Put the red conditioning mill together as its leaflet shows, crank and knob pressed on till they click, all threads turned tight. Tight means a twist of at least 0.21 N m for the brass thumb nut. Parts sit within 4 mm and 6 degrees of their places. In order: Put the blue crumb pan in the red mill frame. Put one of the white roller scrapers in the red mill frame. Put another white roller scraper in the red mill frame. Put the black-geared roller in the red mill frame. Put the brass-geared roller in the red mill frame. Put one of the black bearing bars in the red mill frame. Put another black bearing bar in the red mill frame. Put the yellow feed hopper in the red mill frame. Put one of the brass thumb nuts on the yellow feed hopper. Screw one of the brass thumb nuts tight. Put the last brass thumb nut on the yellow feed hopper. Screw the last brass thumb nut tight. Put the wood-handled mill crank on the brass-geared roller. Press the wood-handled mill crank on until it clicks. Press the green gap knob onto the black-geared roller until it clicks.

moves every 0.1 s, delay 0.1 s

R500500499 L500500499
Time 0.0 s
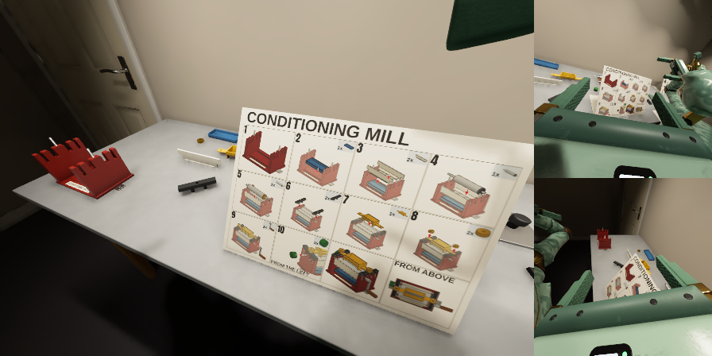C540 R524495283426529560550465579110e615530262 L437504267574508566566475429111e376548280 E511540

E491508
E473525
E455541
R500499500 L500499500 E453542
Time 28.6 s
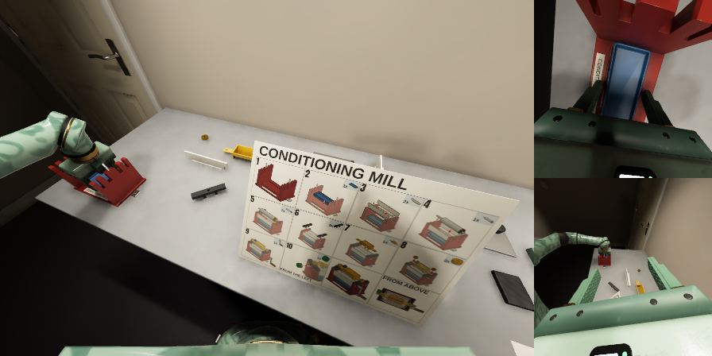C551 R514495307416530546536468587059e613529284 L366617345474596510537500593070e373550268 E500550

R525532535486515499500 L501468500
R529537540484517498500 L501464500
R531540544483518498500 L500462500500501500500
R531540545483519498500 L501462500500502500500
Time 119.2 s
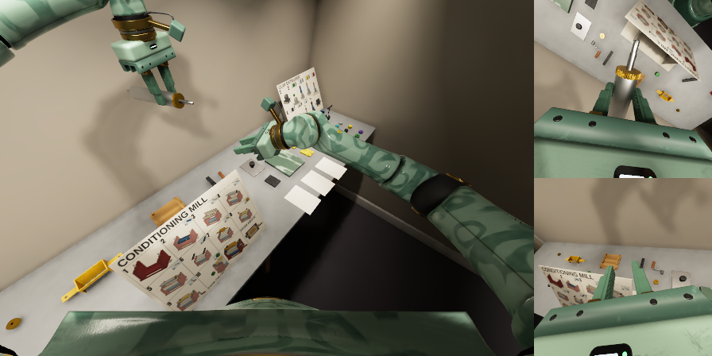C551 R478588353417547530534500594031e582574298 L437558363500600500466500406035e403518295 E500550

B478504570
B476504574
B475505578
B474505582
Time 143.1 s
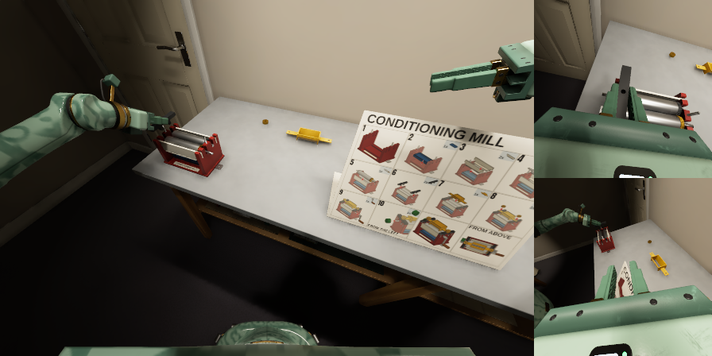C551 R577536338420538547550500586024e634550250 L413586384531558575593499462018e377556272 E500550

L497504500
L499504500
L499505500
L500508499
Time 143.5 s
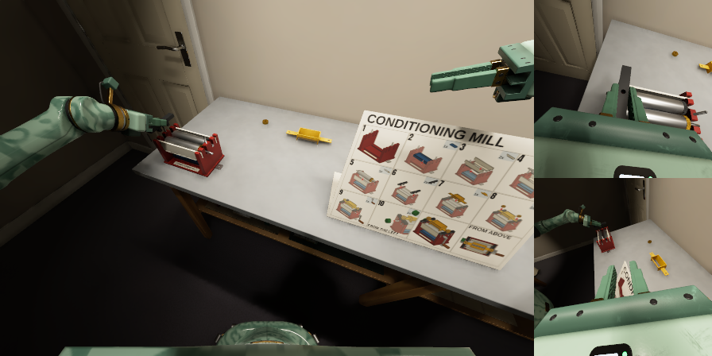C551 R577536338420538547550500586024e634550250 L412588384531558575593499462018e377557272 E500550

L500510499
L500511500
L500511500
L500510499
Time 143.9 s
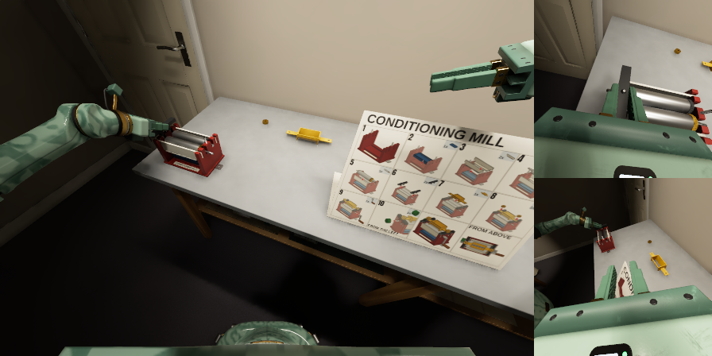C551 R577536338420538547550500586024e634550250 L413593384532558575593499462018e377559272 E500550

L500507499
L500503499e500498500
hold
hold
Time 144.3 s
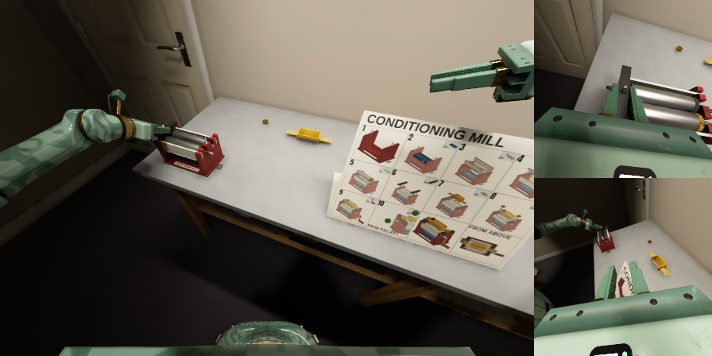C551 R577536338420538547550500586024e634550250 L413596384531557576593499462018e378559272 E500550

hold
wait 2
L500499500500500500517
hold
hold
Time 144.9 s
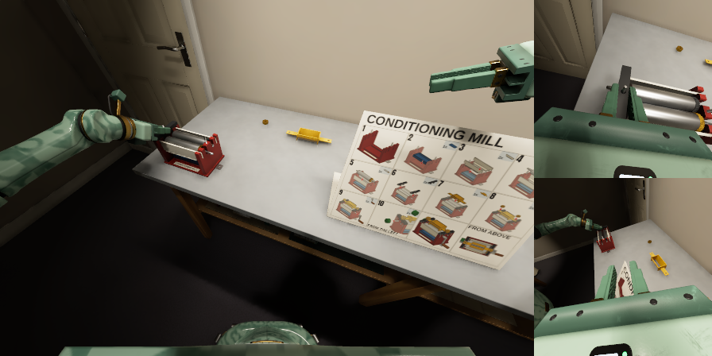C551 R577536338420538547550500586024e634550250 L413596384531558575593499462033e378559272 E500550

hold
R500500500499501500500 L499497498
R501500500497503499500 L498492495
R501500500493507498520 L499483490500501500500
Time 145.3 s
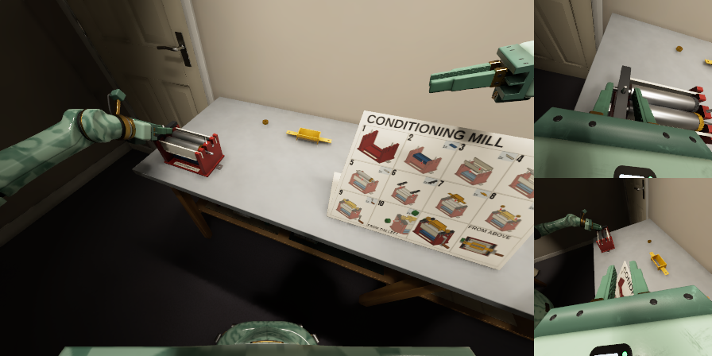C551 R577537338421539548552501585024e634549250 L412594383531558575593499462035e377558271 E500550

R502501500489512496500 L501475484501503500500
R503502500485516495500 L509471475501508500500
R504503500481519494500 L524473465500515499500
R504503500479521493500 L537482457500521499500
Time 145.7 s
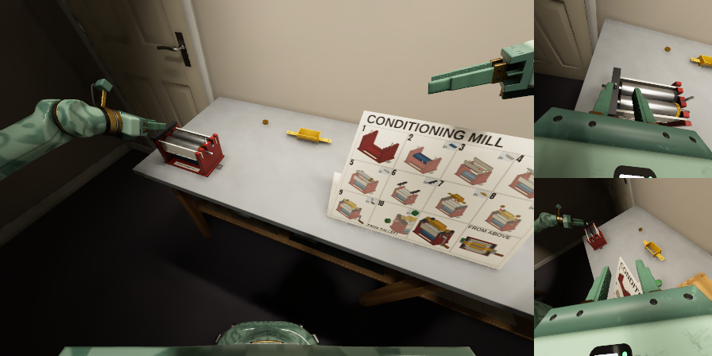C550 R578538339435554553569514571044e634546251 L417584373540557572588499452035e372554265 E500550

R504503500479522492500 L545494451500525500500
R503502499481521492500 L549502447501527500500
R503502498483518493500 L550506445500528499500
R503501498486514495500 L548506447500527499500
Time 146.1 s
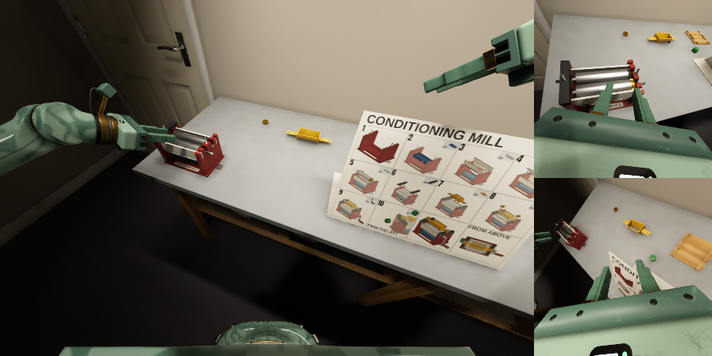C550 R580539339457575551588522542044e631542260 L436583352563556553565500424035e368553257 E500550

R502501499491510497500 L544506451500525500500
R501500499495505498500 L536505459500521500500
R500500499498502499500 L525504471500515499500
L514502484500509499500
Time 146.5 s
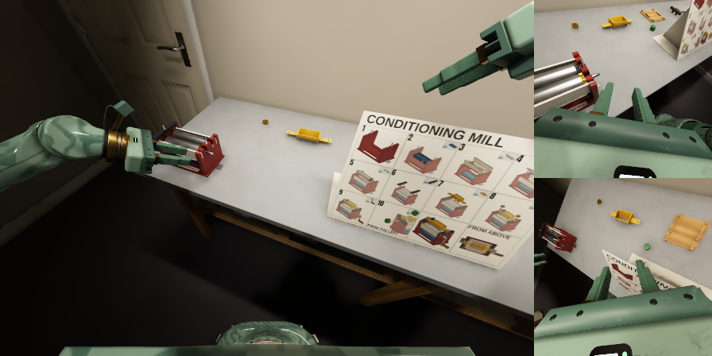C551 R580539338464581547592523531044e630539263 L450585335576556534540500408035e367554256 E500550

hold
hold
L500500499
hold
B501498500
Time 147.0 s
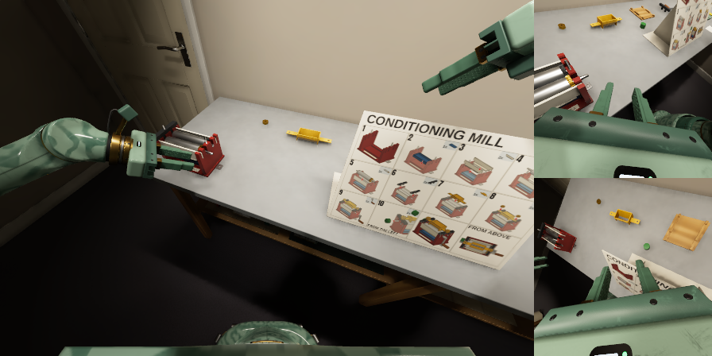C551 R580540338464581547592523531044e630539263 L451585333577556531537500407035e368554256 E500550

B504491500
B508481499
B513472498
B517463497
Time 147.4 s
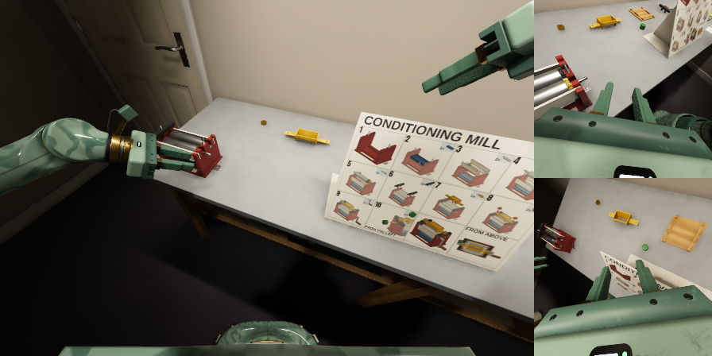C550 R580539338465581547592523531044e632539264 L452585333577555531537500407035e370554257 E500550

B519456496
B522451496
R502499499 B524447496
B525444496
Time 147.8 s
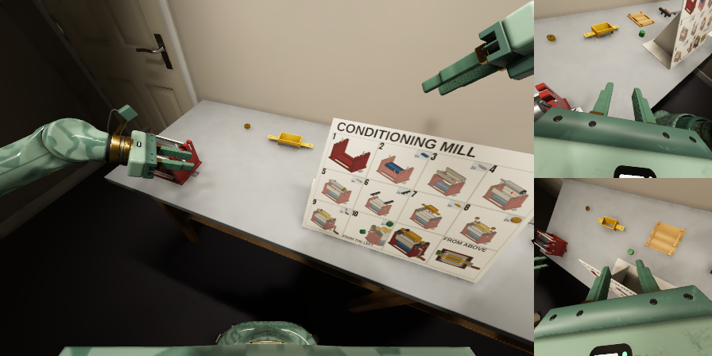C550 R580539338464581547592523531044e633539264 L451585333577556531537500407035e371554258 E500550

B525444496
B524446496
B522450496
B519456497
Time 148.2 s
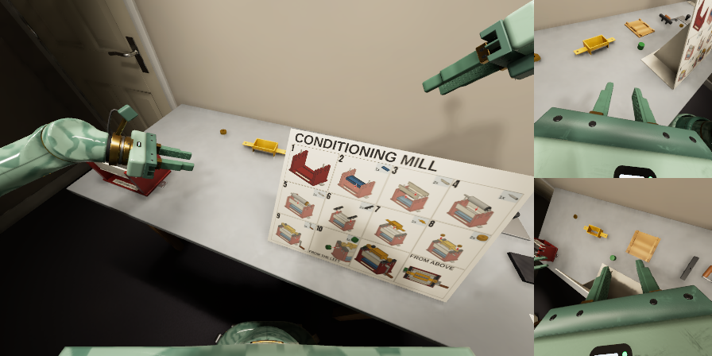C551 R580540338464581547592523531044e632539264 L451585333577556531537500407035e370554257 E500550

B516463497
B513472498
B509482499
B504492499
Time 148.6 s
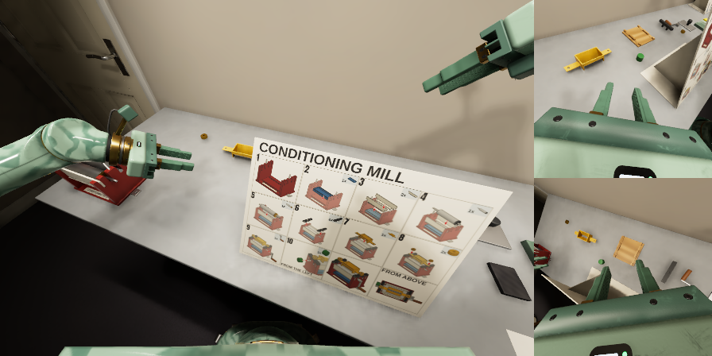C551 R580540338464580547592523531044e630539263 L451585333577556531537500407035e368554256 E500550

hold
hold
hold
hold
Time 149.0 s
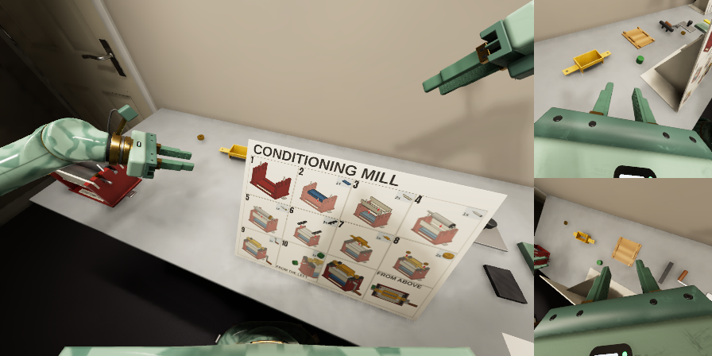C550 R581539338464581547592523531044e630539263 L451585333577556531537500407035e368554256 E500550

R506514500496504498500
R512530499491509497500
R519546499486514495500
R524557500483518494500
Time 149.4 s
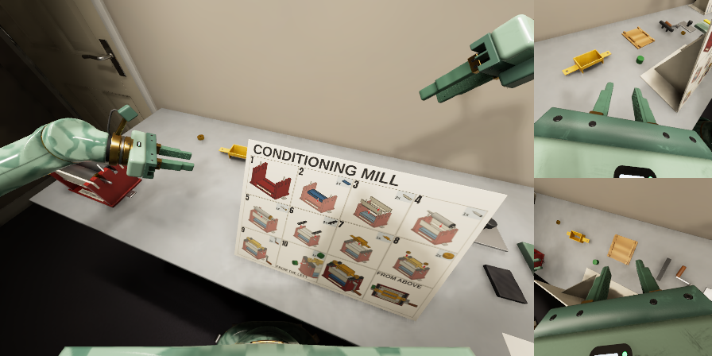C550 R584548339470585543595522521044e630541262 L451585333577556531537500407035e368554256 E500550

R526561500481519493500
R525562498481519493500
R525561498481519493500
R524560498481519493500
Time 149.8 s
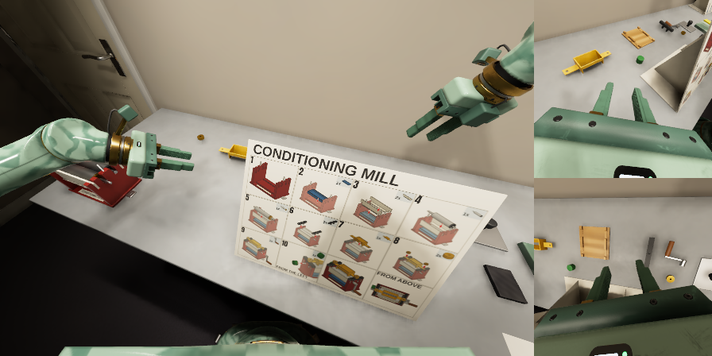C551 R594574338488597523598515489044e629546264 L451585333577556531537500407035e368554256 E500550

R522558498482517493500
R519555498485514494500
R511544498492509496500
R504531499
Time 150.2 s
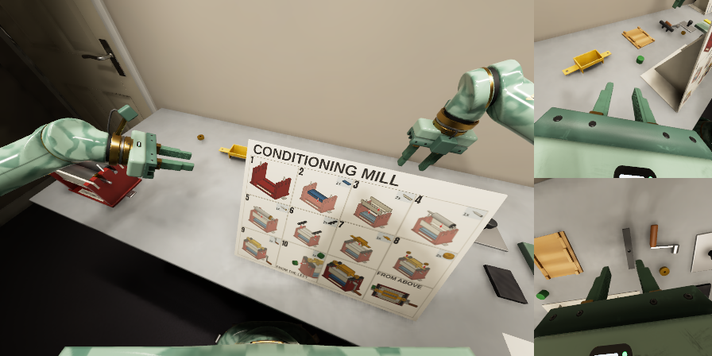C551 R603598338499600500593501464044e625551269 L451585333577556531537500407035e368554256 E500550

R500515499
R500504500500500500500
hold
hold
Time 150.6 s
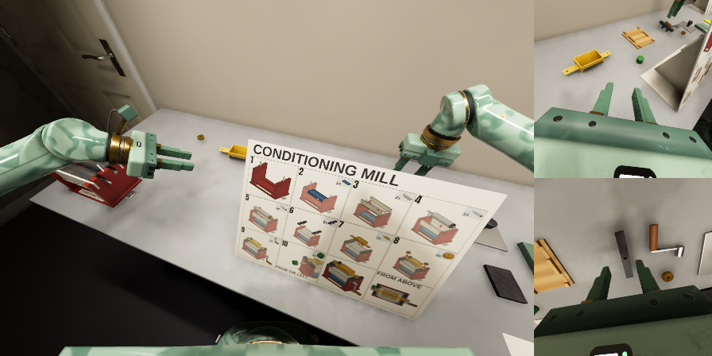C551 R604604338500600500593500463044e625553269 L451585333577556531537500407035e368554256 E500550

hold
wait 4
R501503499
R501508498
R502516497
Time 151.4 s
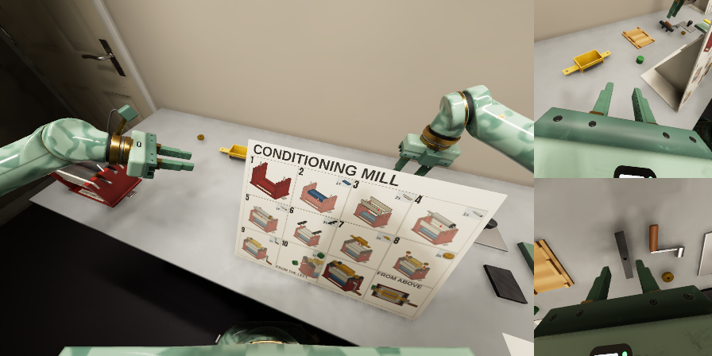C551 R604606338500600500593500463044e625554269 L451585333577556531537500407035e368554256 E500550

R502520496
R502521497
R501519498
R500516499
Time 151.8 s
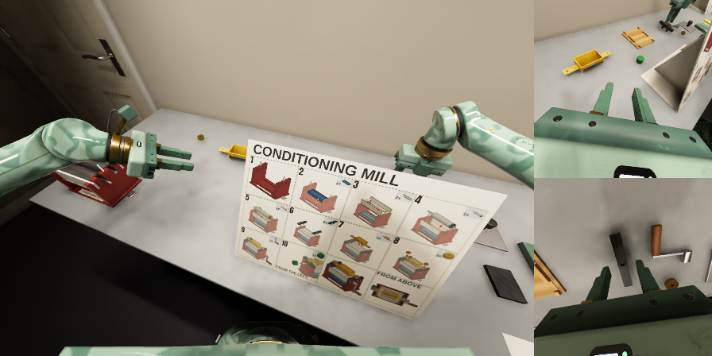C551 R605615337500600500593500463044e625557267 L451585333577556531537500407035e368554256 E500550

R500513499
R500508499
R500505499
R500502500
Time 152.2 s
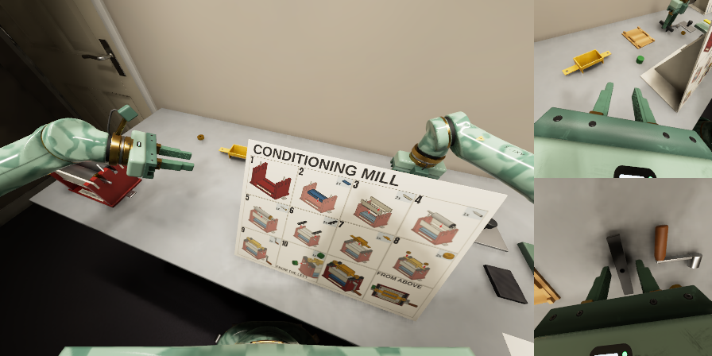C551 R605619337500600500593500463044e625559267 L451585333577556531537500407035e368554256 E500550

hold
hold
R500499500500499500460
R500499500500499500460
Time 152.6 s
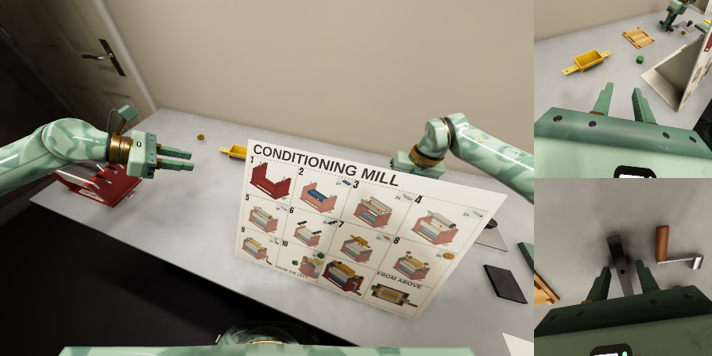C551 R605619337500600500593500463027e624559267 L451585333577556531537500407035e368554256 E500550

R500499499500500500473
hold
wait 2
R500495500
R500488500
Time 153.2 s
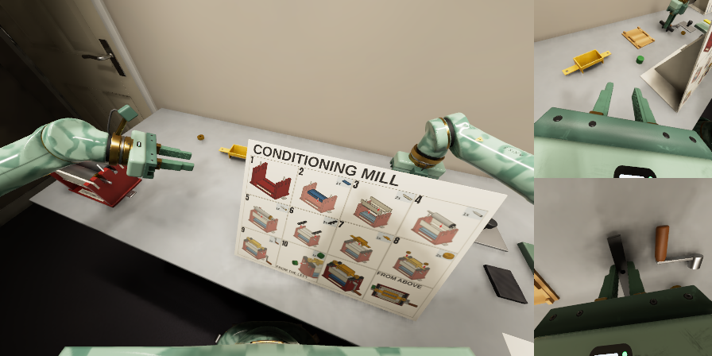C551 R605619337500600500593500463017e625559267 L451585333577556531537500407035e368554256 E500550

R500477500
R500468499
R500457500
R499449500500500500500
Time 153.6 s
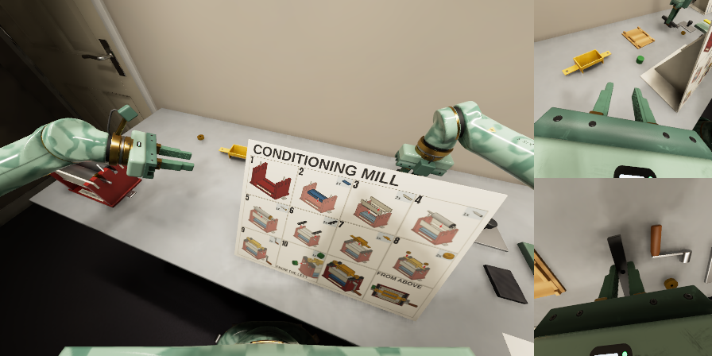C551 R605608337500600500593500463017e626553267 L451585333577556531537500407035e368554256 E500550

R499443500
R499441499
R499441500
R499446500
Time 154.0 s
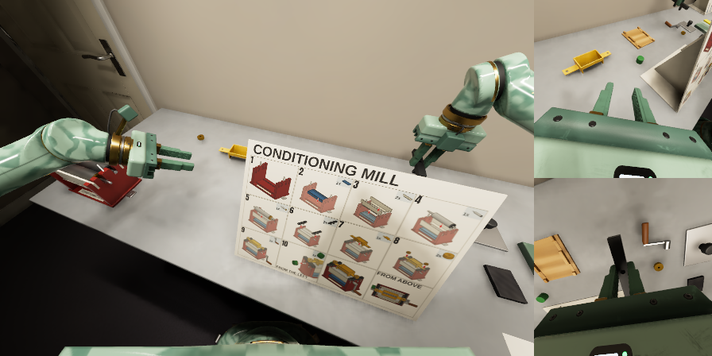C551 R605584337500600501593500463017e626543269 L451585333577556531537500407035e368554256 E500550

R500459500
R500473499
R500487500
hold
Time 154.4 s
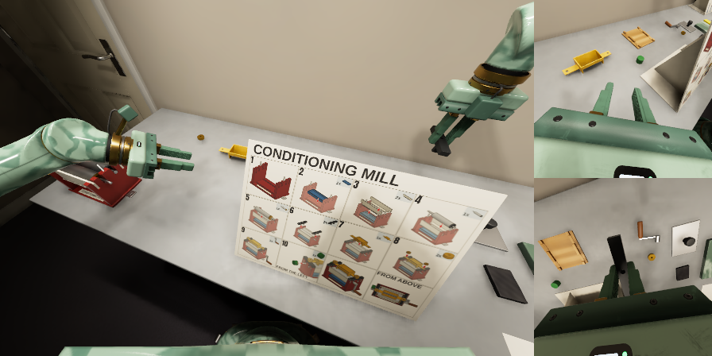C551 R605569337500600500593500463017e625536271 L451585333577556531537500407035e368554256 E500550

hold
hold
B500500501
B502503506
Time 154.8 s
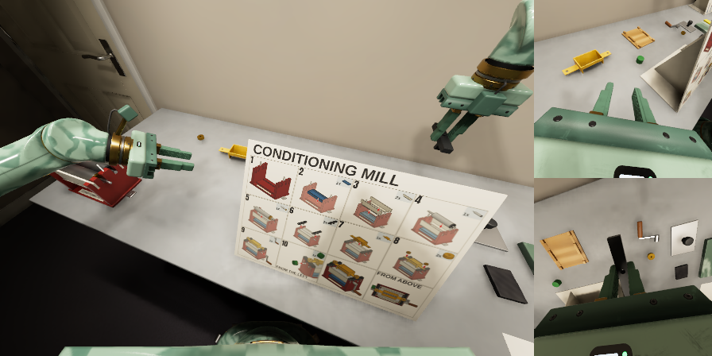C551 R604569337500600500593500463017e625536271 L451585333577556531537500407035e368554256 E500550

B504509517
B506516530
B508522543
B510528553
